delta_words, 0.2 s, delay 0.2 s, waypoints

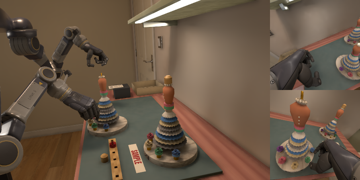R -204 309 726, 11 95 31, 97 -3 -24, 19, tips 15 23 124, 16 71 125, 6 44 74, -10 40 66, -21 39 60. L -211 143 1018, 6 94 -34, -98 0 -19, 22, tips 17 -21 107, 17 -72 108, 6 -44 74, -10 -40 66, -21 -39 60. Base. Camera 1245, -2 27 96, 100 7 0

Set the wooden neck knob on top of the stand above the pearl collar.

R right 1 down 1 near 1 open 66t500467500i504531500m498548551r500500499l500500500 L right 0 open 1t500500500i500500500m500500500r500500500l500500500 B501500500
